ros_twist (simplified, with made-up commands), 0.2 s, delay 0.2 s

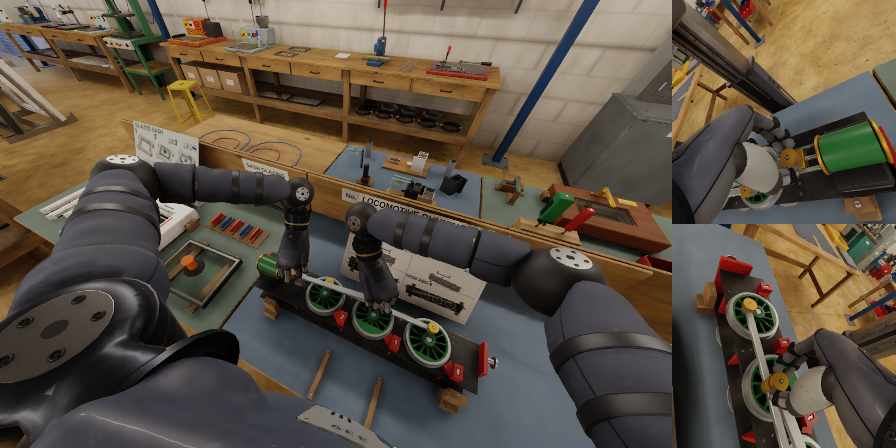R 382 45 180, 0 0 -100, -66 -75 0, 19, tips 14 29 125, 24 62 126, 6 63 126, -10 40 66, -21 39 60. L 349 285 180, 1 0 -100, 96 29 1, 21, tips 15 -27 125, 24 -63 125, 6 -64 125, -10 -40 66, -21 -39 59. Base. Camera 121 36 721, 60 30 -74, 45 -89 0

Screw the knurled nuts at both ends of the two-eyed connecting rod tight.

right_twist: {linear: {x: 0.000, y: 0.002, z: -0.001}, angular: {x: 0.00, y: 0.00, z: -0.83}}
right_gripper: {position: 0.000}
right_thumb: {thumb_x: 0.007, thumb_y: 0.043, thumb_z: -0.028}
right_index: {index_x: -0.003, index_y: -0.031, index_z: -0.012}
right_middle: {middle_x: -0.003, middle_y: -0.031, middle_z: -0.014}
right_ring: {ring_x: 0.000, ring_y: 0.000, ring_z: -0.007}
right_little: {little_x: 0.005, little_y: 0.000, little_z: -0.007}
left_twist: {linear: {x: 0.000, y: 0.001, z: 0.002}, angular: {x: -0.01, y: 0.01, z: -0.84}}
left_gripper: {position: 0.001}
left_thumb: {thumb_x: 0.007, thumb_y: -0.034, thumb_z: -0.022}
left_index: {index_x: -0.004, index_y: 0.022, index_z: -0.009}
left_middle: {middle_x: -0.003, middle_y: 0.021, middle_z: -0.010}
left_ring: {ring_x: 0.000, ring_y: 0.000, ring_z: -0.013}
left_little: {little_x: -0.001, little_y: 0.000, little_z: -0.005}
cmd_vel: {linear: {x: 0.000, y: 0.000}, angular: {z: 0.00}}
